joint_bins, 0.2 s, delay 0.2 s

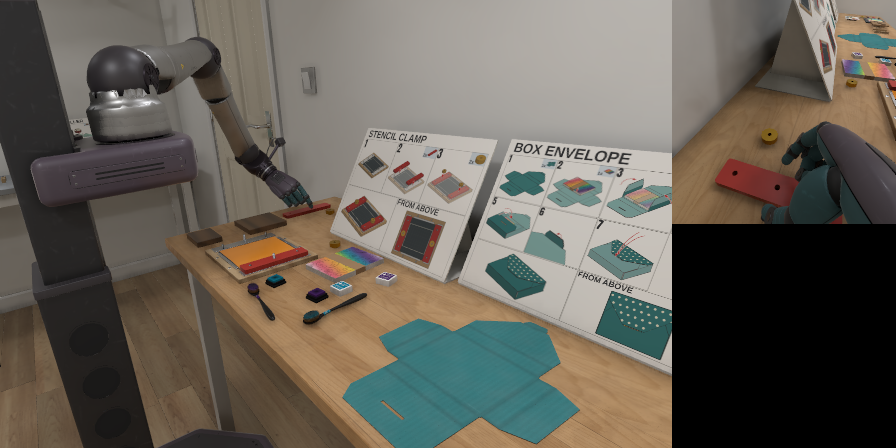R joints -49 83 -2 59 129 -64 5, 563 305 31, 54 0 -84, 0 -100 0, 32, tips 15 14 124, 15 79 125, 7 43 74, -10 40 66, -21 39 60. Torso joints 817. Base. Camera -90 -925 419, 50 81 -32, 83 -55 -8

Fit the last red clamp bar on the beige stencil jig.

128 130 128 126 128 128 128 85 128 128 128 128 128 128 128 128 128 128 128 128 128 128 128 128 128 128 128
